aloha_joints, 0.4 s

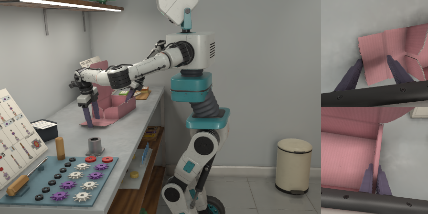R joints 87 33 -109 118 49 -74 96, 474 -108 23, 47 0 -88, 0 -100 0, 9. L joints 69 54 -75 89 90 -79 32, 497 261 26, 0 -26 -97, -1 -97 26, 70. Torso joints 336. Base. Camera -322 1683 512, 30 -92 -25, -95 -30 -3
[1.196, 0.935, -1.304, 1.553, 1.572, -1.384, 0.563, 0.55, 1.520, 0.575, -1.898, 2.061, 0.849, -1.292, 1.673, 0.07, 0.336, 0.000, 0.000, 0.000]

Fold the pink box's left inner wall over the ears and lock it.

[1.248, 0.921, -1.324, 1.581, 1.593, -1.404, 0.612, 0.55, 1.519, 0.575, -1.899, 2.058, 0.848, -1.290, 1.672, 0.06, 0.336, 0.000, 0.000, 0.000]
